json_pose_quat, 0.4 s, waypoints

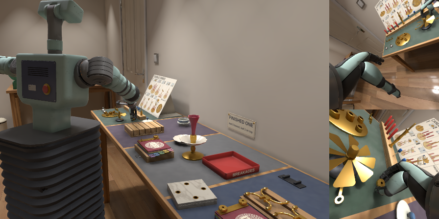R 633 24 813, -1 0 -100, 96 28 -1, 22, tips 12 20 105, 18 55 106, 4 53 106. L 378 414 1014, 0 0 -100, -100 0 0, 81, tips 13 10 103, 18 -89 104, 3 -90 105. Base. Camera -793 -1026 1289, 85 48 -23, 49 -87 0
{"right": {"position": [0.633, 0.024, 0.813], "rotation": [0.003, -0.602, -0.799, 0.002], "gripper": 0.022, "thumb": [0.012, 0.020, 0.105], "index": [0.018, 0.055, 0.106], "middle": [0.004, 0.053, 0.106]}, "left": {"position": [0.378, 0.414, 1.014], "rotation": [0.000, 0.707, -0.708, 0.000], "gripper": 0.081, "thumb": [0.013, 0.010, 0.103], "index": [0.018, -0.089, 0.104], "middle": [0.003, -0.090, 0.105]}, "base": [0.000, 0.000, 0.000]}

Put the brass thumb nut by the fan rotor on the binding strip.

{"right": {"gripper": 0.005, "thumb": [0.014, 0.028, 0.103], "index": [0.018, 0.050, 0.105], "middle": [0.004, 0.051, 0.105]}}
